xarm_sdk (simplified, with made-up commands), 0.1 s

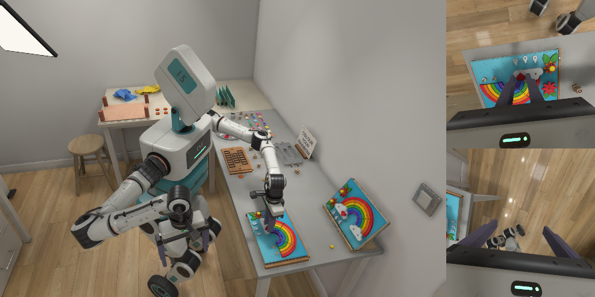R 330 -419 232, 0 0 -100, -64 -77 0, 128. L 512 -50 67, 0 0 -100, -63 78 0, 30. Base. Camera 667 -861 1064, -34 73 -59, 90 44 2
right.set_servo_cartesian([330.3, -419.5, 232.4, -180.0, 0.2, -40.0])
right.set_gripper_position(850)
left.set_servo_cartesian([511.6, -49.9, 67.2, 179.9, 0.0, -140.8])
left.set_gripper_position(202)
base.move(0.0, 0.0, 0.0)

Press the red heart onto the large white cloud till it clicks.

left.set_servo_cartesian([511.5, -50.0, 66.5, 179.9, 0.0, -140.8])
left.set_gripper_position(82)
base.move(0.1, 0.0, 0.0)
